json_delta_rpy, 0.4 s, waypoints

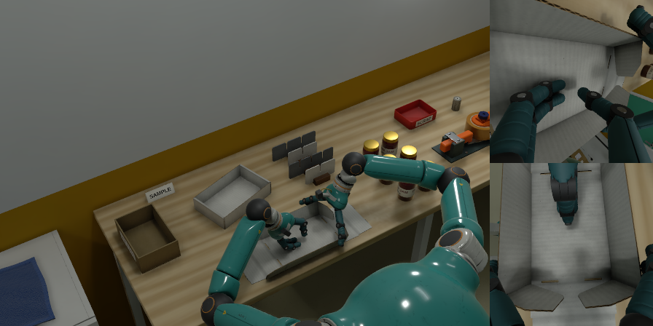R 513 -127 34, 5 48 -88, 100 -8 1, 126, tips 0 -102 125, 12 102 129, -12 102 129. L 517 -48 25, -3 -58 -82, -5 -81 58, 18, tips 0 18 146, 12 -17 147, -12 -17 147. Camera -514 709 1444, 66 -37 -65, -54 -84 -6

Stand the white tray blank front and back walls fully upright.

{"right": {"position": {"x": 8.1, "y": 17.9, "z": -8.1}, "rotation": {"roll": 0.3, "pitch": 0.4, "yaw": 0.0}, "thumb": {"thumb_x": 0.0, "thumb_y": 0.5, "thumb_z": 0.6}, "index": {"index_x": 0.0, "index_y": 0.3, "index_z": -0.3}, "middle": {"middle_x": 0.0, "middle_y": 0.7, "middle_z": -0.8}}, "left": {"position": {"x": 2.0, "y": 1.7, "z": -18.6}, "rotation": {"roll": 0.5, "pitch": 0.4, "yaw": 0.3}, "grip": 0.34, "thumb": {"thumb_x": 0.0, "thumb_y": 0.1, "thumb_z": 0.2}, "index": {"index_x": 0.0, "index_y": -23.2, "index_z": 4.1}, "middle": {"middle_x": 0.0, "middle_y": -25.2, "middle_z": 4.1}}}
